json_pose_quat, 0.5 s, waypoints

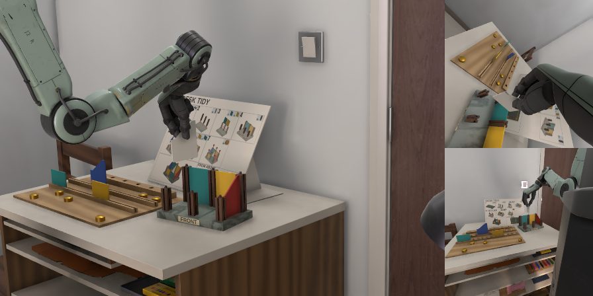R 454 348 229, 22 17 -96, -56 83 2, 0, tips 19 47 149, 31 66 150, 8 66 149, -14 52 68. Base. Camera 451 -1491 581, 6 98 -21, 100 -6 -4
{"arm": {"position": [0.454, 0.348, 0.229], "rotation": [0.133, -0.289, 0.947, 0.052], "gripper": 0.000, "thumb": [0.019, 0.047, 0.149], "index": [0.031, 0.066, 0.150], "middle": [0.008, 0.066, 0.149], "ring": [-0.014, 0.052, 0.068]}, "base": [0.000, 0.000, 0.000]}

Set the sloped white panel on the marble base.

{"arm": {"position": [0.498, 0.330, 0.205], "rotation": [0.125, -0.421, 0.896, 0.071], "thumb": [0.021, 0.062, 0.144], "index": [0.029, 0.058, 0.147], "middle": [0.008, 0.059, 0.146]}}
